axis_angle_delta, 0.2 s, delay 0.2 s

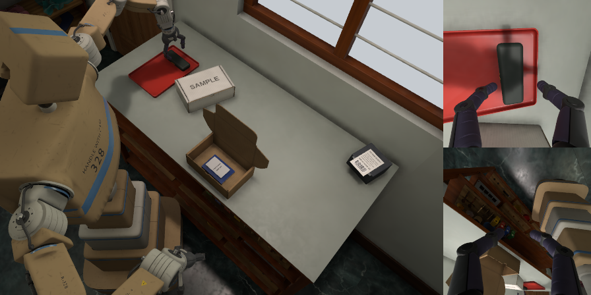R 343 -285 147, 14 31 -94, -99 0 -15, 45, tips 0 -31 146, 0 31 146. L 271 713 72, 14 12 -98, 72 67 18, 70, tips 0 44 146, 0 -43 147. Base. Camera 414 -541 1227, 4 52 -85, 100 -4 2

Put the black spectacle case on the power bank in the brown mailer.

right position: 0.0 0.0 0.0; gripper: 4.5; thumb: 0.0 0.0 0.0; index: 0.0 0.0 0.0
left position: -0.7 -0.1 -3.6; rotation: -0.16 0.28 -0.95 0.5; gripper: 7.4; thumb: 0.0 0.3 0.0; index: 0.0 -0.1 0.0
base: 0.0 0.0 0.0
